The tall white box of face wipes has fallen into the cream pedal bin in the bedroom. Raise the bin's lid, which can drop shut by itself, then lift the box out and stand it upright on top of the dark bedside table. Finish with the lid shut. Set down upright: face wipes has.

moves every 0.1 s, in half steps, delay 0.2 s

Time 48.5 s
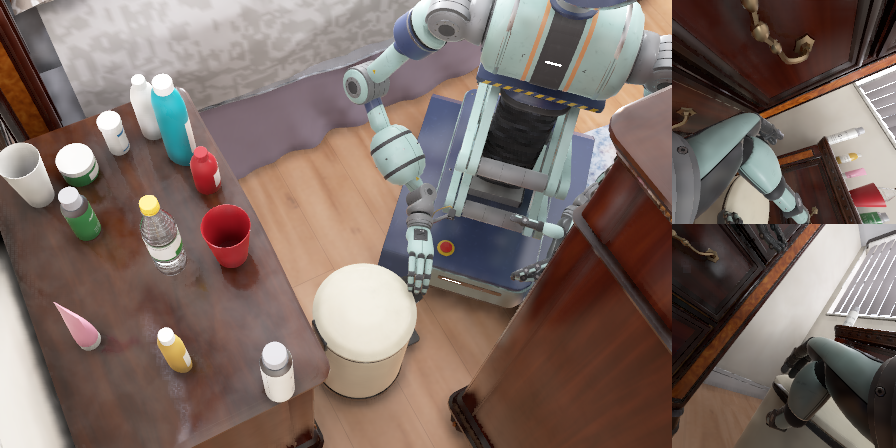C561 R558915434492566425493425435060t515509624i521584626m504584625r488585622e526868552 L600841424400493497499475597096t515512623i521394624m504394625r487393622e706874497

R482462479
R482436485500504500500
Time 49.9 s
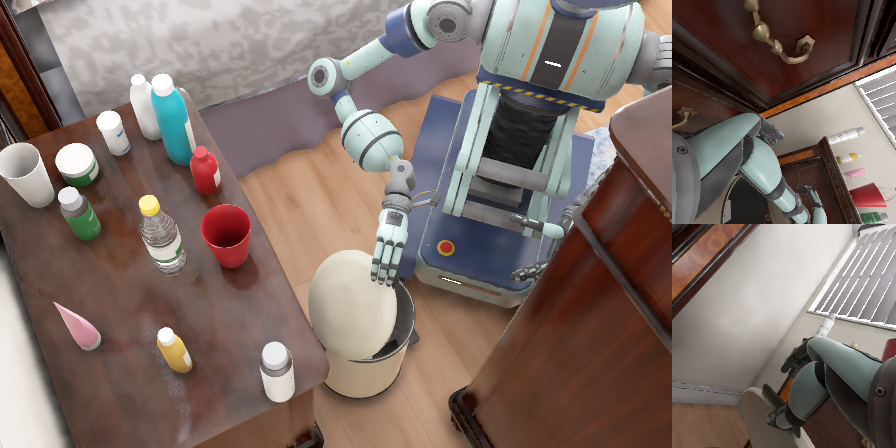C561 R530862418481569430482428433058t514511624i521584626m504584625r488584622e502849540 L600841424400493497499475597096t515512623i521394624m504394625r487393622e706874497

R416452462502508501500
R421464464502508501500
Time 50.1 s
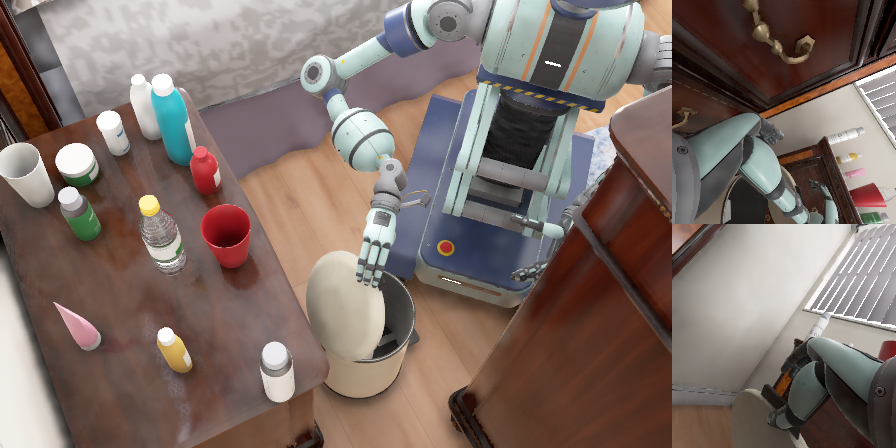C561 R520854413479570432479429433058t514511624i521584626m504584625r488584622e498844537 L600841424400493497499475597096t515512623i521394624m504394625r487393622e706874497

R428472469502506501500t500500499
R432478471503506499500e490478471
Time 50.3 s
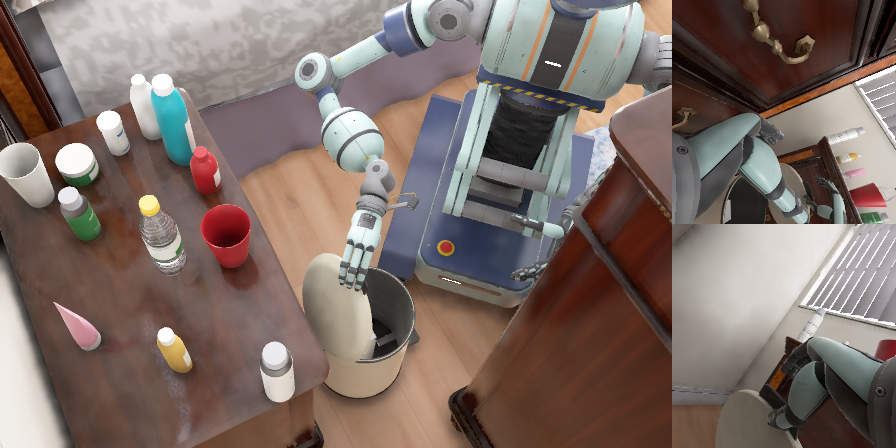C561 R511850409477571433478429433058t514511624i521584626m504584625r488584622e496841535 L600841424400493497499475597096t515512623i521394624m504394625r487393622e706874497

R445484475t501499500e493482472
R489486496500504500500e501496481
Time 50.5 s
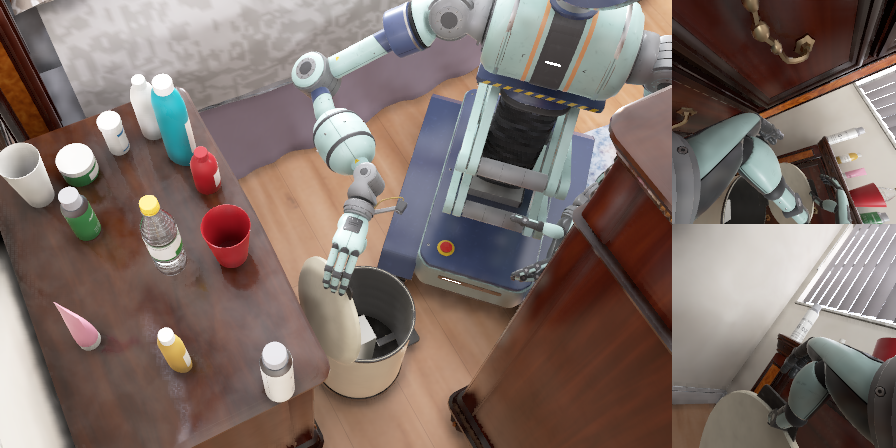C561 R504848405476572434476430433059t514511624i521584626m504584625r488584622e494838533 L600841424400493497499475597096t515512623i521394624m504394625r487393622e706874497

R535490520e506510489
R568498534503504499500t501499500
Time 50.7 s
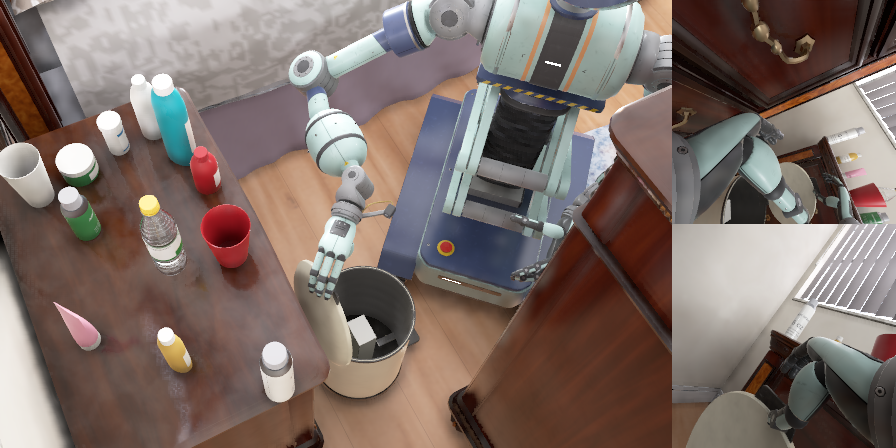C561 R500847404476572435475430433059t514510624i521584626m504584625r488584622e494836532 L600841424400493497499475597096t515512623i521394624m504394625r487393622e706874497

R578512537506506496500
R563538532512514492500
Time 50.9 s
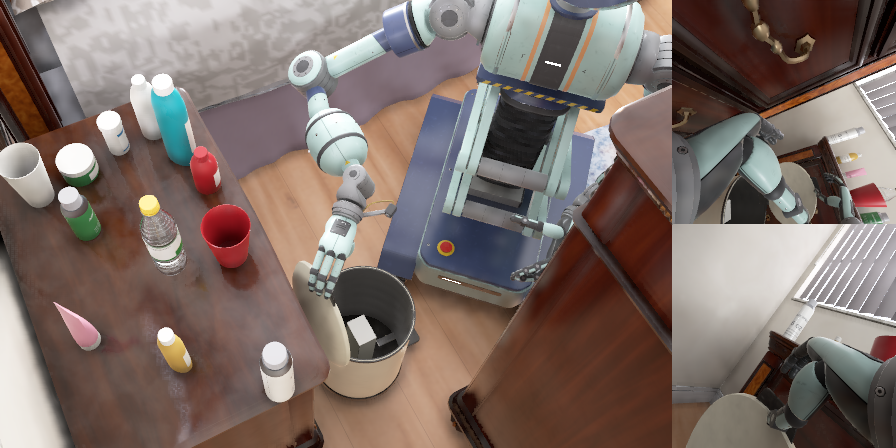C561 R508846407475572436474431433059t515510624i521584626m504584625r488584622e494838532 L600841424400493497499475597096t515512623i521394624m504394625r487393622e706874497

R544564525520520486500
R530578517523524483500
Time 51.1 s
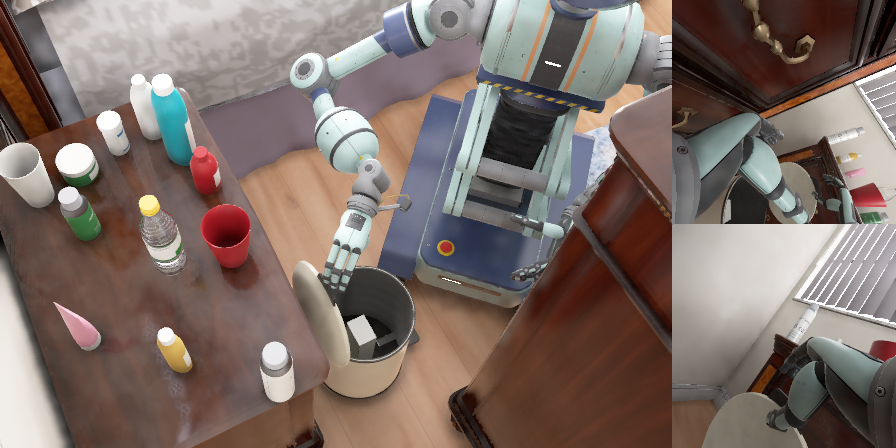C561 R514848410475574437471433432060t515509624i521584626m504584625r488584622e497842531 L600841424400493497499475597096t515512623i521394624m504394625r487393622e706874496

R521580512523524483500e542540462
R517580511523526485500e542536462
